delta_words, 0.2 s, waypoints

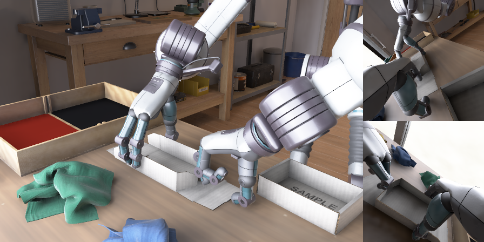R -62 368 730, -1 100 1, -68 0 -73, 98, tips 20 -4 154, 30 115 155, 6 115 155. L 76 390 598, -10 99 9, 71 13 -69, 34, tips 23 -21 140, 23 -97 142, 8 -54 93. Camera 401, 0 38 93, 100 0 0

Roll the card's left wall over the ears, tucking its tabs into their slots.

R left 1 down 8 tipaway 0 close 15t501516502i500489501m500494500 L left 8 down 1 away 7 tipaway 0 open 3t499504503i499500501m500500501
